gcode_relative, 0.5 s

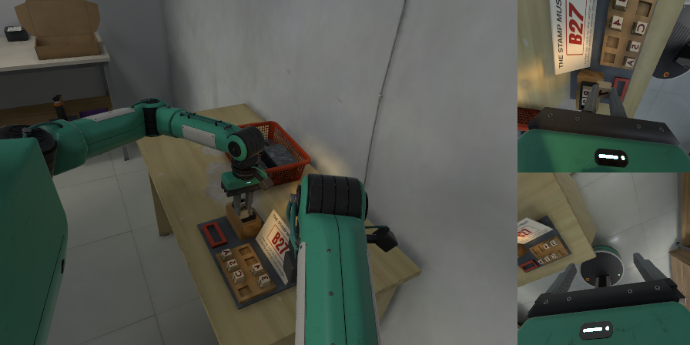R 552 -125 295, 0 0 -100, 0 -100 0, 110. L 534 274 142, -2 -1 -100, -98 -22 2, 21. Camera 374 -409 780, 23 78 -59, 97 -24 5

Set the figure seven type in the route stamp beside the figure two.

T1 G91 G1 X0.0 Y0.5 Z0.1
T2 G91 G1 X13.0 Y81.9 Z-8.5 A0.0 B0.0 C0.0 S0.0
